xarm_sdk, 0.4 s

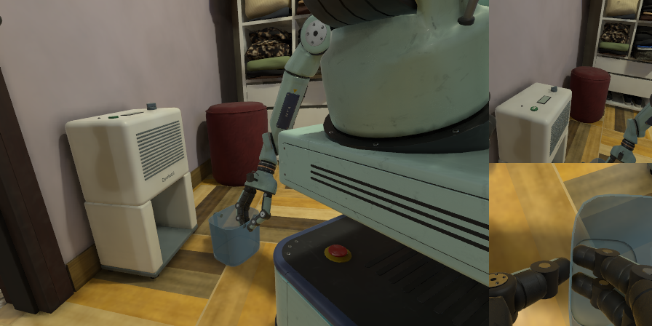R 552 115 130, -18 51 -84, 95 33 0, 0, tips 0 -9 176, 15 10 177, -15 10 177. L 356 498 712, 88 -48 -7, -46 -87 16, 152, tips 0 92 177, 15 -91 178, -15 -91 178. Camera -120 468 579, 84 -44 -30, -48 -87 -7
right.set_servo_cartesian([552.3, 114.5, 129.7, 180.0, -32.9, 109.0])
right.set_gripper_position(0)
right.move_thumb(0.0, -9.4, 175.8)
right.move_index(15.2, 10.1, 177.5)
right.move_middle(-15.2, 10.5, 177.3)
left.set_servo_cartesian([355.9, 497.6, 712.2, 113.8, -80.0, 37.9])
left.set_gripper_position(850)
left.move_thumb(0.0, 92.1, 176.5)
left.move_index(15.2, -90.6, 178.0)
left.move_middle(-15.2, -90.6, 178.0)

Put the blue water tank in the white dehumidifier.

right.set_servo_cartesian([552.2, 124.3, 130.3, 179.9, -32.9, 101.2])
right.move_thumb(0.0, 10.0, 165.2)
right.move_index(15.2, -4.5, 170.9)
right.move_middle(-15.2, -3.9, 170.7)
left.set_servo_cartesian([355.8, 497.5, 712.4, 113.8, -80.1, 37.9])
